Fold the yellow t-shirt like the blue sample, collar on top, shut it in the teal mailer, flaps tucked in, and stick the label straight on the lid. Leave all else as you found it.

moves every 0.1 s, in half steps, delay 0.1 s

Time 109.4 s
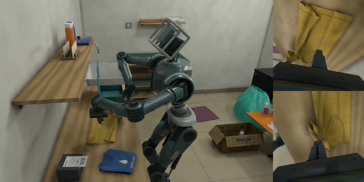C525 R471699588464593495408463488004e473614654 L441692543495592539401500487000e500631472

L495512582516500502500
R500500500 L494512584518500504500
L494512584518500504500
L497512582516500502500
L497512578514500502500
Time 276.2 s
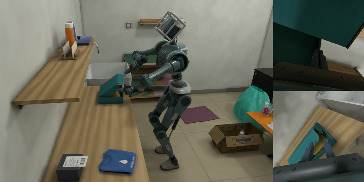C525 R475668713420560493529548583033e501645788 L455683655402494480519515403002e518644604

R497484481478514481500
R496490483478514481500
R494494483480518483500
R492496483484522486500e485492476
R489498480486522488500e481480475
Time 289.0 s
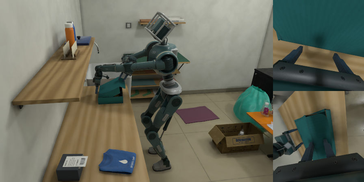C525 R465679694450587495586550508033e474650766 L410701685483598498510500401100e486633653

L510514503
L510510501
L508508501
L506506501
L504506501
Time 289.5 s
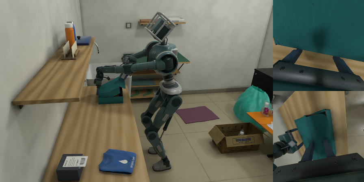C525 R466679694450587495586550508033e474650766 L412704685482598498511500401101e485635650

hold
hold
hold
R498502500
R496506501e495488505
R494508501e493480507
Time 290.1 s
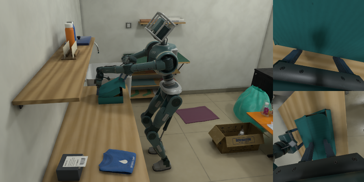C525 R465679694450587495586550508033e474650766 L412704685482598498511500401100e485635649

R494508501500498500500e495482507
R494508501e497486508
R494510501e497486506
R492510501e495482505
R492510501e497488506
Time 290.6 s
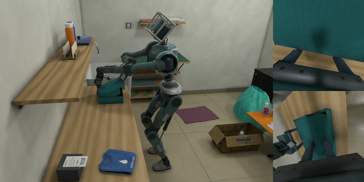C525 R465681694451587495586550508033e473646768 L412704685482598498511500401100e485635649

R492508503e499494504
R494508501502500502500
R494510501
R492510501
R492508501
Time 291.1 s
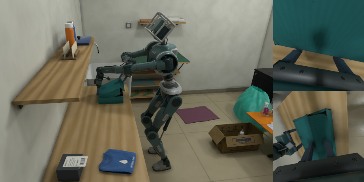C525 R464683694450587495586550509034e473644768 L412704685482598498511500401100e485635649

R492508501500500500500
R492508501
R494508501
R494506501
hold
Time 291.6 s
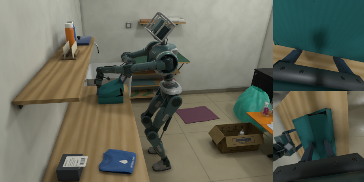C525 R464684694451587495586550509034e473645769 L412704685482598498511500401100e485635649

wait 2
R492504501
R492506501
R490508501
R490510501
R490508501
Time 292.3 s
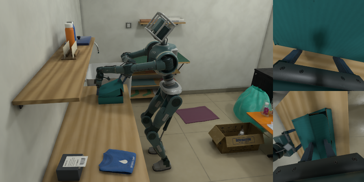C525 R463684694451587495586549509035e473645769 L412704685482598498511500401100e485635649

R490508501
R488508500
R488508500
R488508500
R488510500
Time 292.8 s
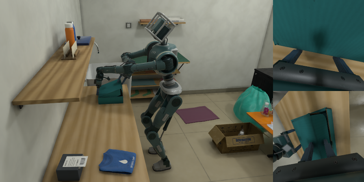C525 R462686694451587495587549509035e473645769 L412704685482598498511500401100e485635649

R486508500
R488506500
hold
R490504501
hold
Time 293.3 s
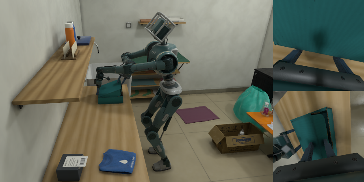C525 R462687694451587495587549509034e473646769 L412704685482598498511500401100e485635649

hold
hold
R494506501
R494510501
R496514501
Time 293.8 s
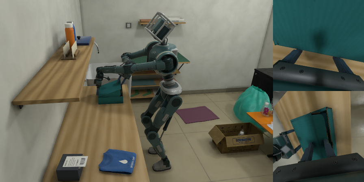C525 R461687694451587495587549509035e473646769 L412704685482598498511500401100e485635649

R496516501
R496518501
R496518501
R496516501
R496514501
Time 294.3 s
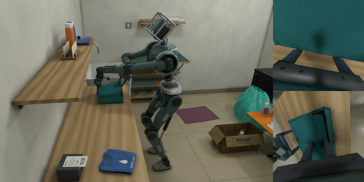C525 R462691694451587495586550509035e474648770 L412704685482598498511500401100e485635649

R496514501
R496514501
R496514501
R496512501
R496510501
